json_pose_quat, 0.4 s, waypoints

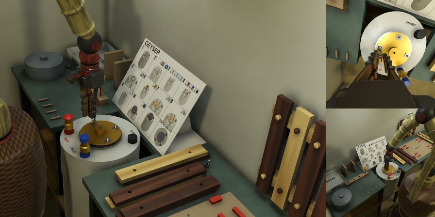R 399 113 103, 0 1 -100, 41 -91 -1, 15. Base. Camera 5 -1181 986, 40 75 -54, 90 -43 7
{"arm": {"position": [0.399, 0.113, 0.103], "rotation": [0.006, -0.978, -0.207, -0.001], "gripper": 0.015}, "base": [0.000, 0.000, 0.000]}

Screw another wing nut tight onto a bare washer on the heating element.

{"arm": {"position": [0.421, 0.029, 0.102], "rotation": [0.000, -0.844, -0.536, 0.002], "gripper": 0.011}}
